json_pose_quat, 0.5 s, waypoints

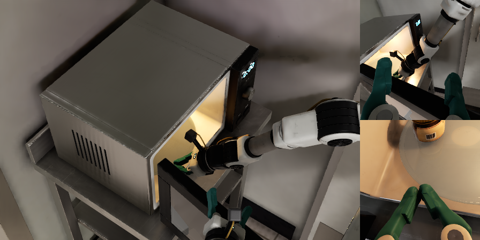R 629 79 43, 76 27 -59, 35 -94 1, 0. L 387 233 287, 39 -90 -18, -86 -29 -42, 72. Camera 145 758 1253, 37 -52 -77, -82 -58 0
{"right": {"position": [0.629, 0.079, 0.043], "rotation": [0.073, -0.877, -0.160, -0.447], "gripper": 0.000}, "left": {"position": [0.387, 0.233, 0.287], "rotation": [0.226, 0.532, -0.553, 0.600], "gripper": 0.072}}

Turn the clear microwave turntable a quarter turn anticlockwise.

{"right": {"position": [0.638, 0.083, 0.040], "rotation": [0.063, -0.880, -0.152, -0.446]}, "left": {"position": [0.387, 0.232, 0.287], "rotation": [0.225, 0.532, -0.554, 0.600]}}
